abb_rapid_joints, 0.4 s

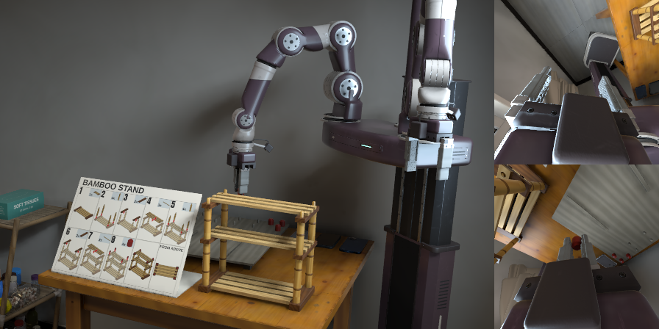R joints 16 10 76 73 -1 21 -17, 364 -275 246, -1 -1 -100, 5 -100 1, 20. L joints 51 4 6 147 0 22 -51, 194 354 426, 1 1 -100, 1 -100 -1, 94. Torso joints 936. Base. Camera 1201 1410 695, -44 -87 -19, -89 44 5
T_ROB_R: MoveAbsJ [15.5,10.1,76.0,73.5,-1.4,20.6,-17.0], vmax, fine, tool0;
T_ROB_R: g_MoveTo 19.7;
T_ROB_L: MoveAbsJ [51.1,4.5,5.8,147.5,0.0,21.6,-50.7], vmax, fine, tool0;
T_ROB_L: g_MoveTo 94.0;
Set_torso [935.7];
Set_base [0.0,0.0,0.0];

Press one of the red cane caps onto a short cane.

T_ROB_R: MoveAbsJ [6.2,11.3,69.4,70.2,0.1,29.2,-26.6], vmax, fine, tool0;
T_ROB_R: g_MoveTo 1.0;
T_ROB_L: MoveAbsJ [51.2,4.5,5.8,147.5,0.1,21.7,-50.8], vmax, fine, tool0;
Set_base [-0.1,0.0,0.0];
